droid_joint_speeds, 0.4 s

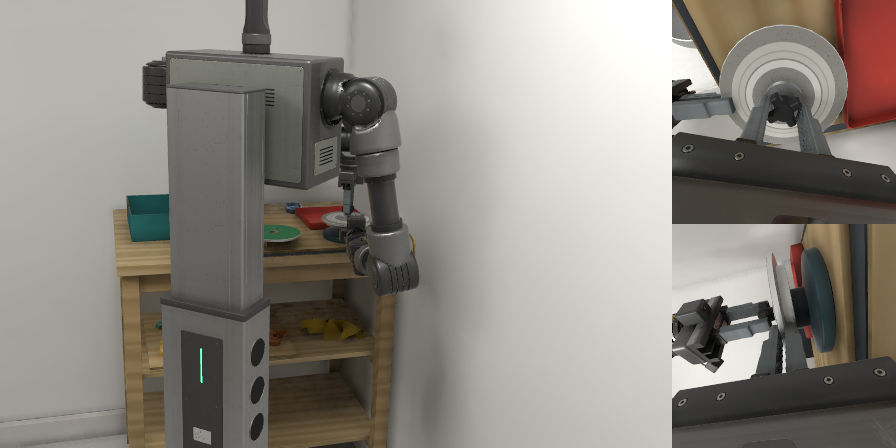R joints -1 14 -37 97 8 1 -79, 522 -54 66, 87 50 0, 0 0 -100, 6. L joints 87 -12 -111 48 -72 11 74, 588 -14 102, 0 0 -100, 98 21 0, 32. Torso joints 848. Base. Camera -1404 -827 651, 89 38 -27, 40 -91 4

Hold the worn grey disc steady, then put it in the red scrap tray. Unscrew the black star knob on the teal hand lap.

[0.00, 0.00, 0.00, 0.00, 0.00, 0.00, 0.00, 1.00, 0.02, 0.00, -0.03, 0.01, 0.02, 0.03, 1.99, 1.00, 0.000, 0.000, 0.000, 0.000]
